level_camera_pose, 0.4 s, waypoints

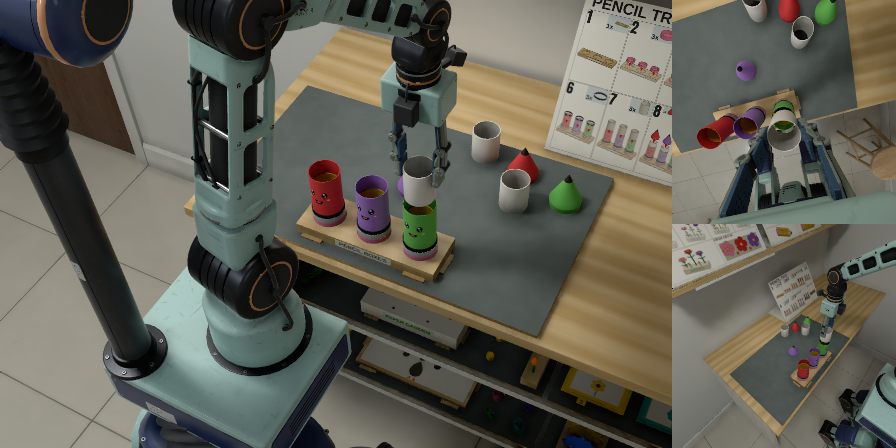R 54 964 971, 0 100 0, 87 0 -49, 51. Base. Camera 1189, -6 74 67, 100 8 0
R514741493500600500587500451051 B500500500

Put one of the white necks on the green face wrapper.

R513743493500600500587500451048
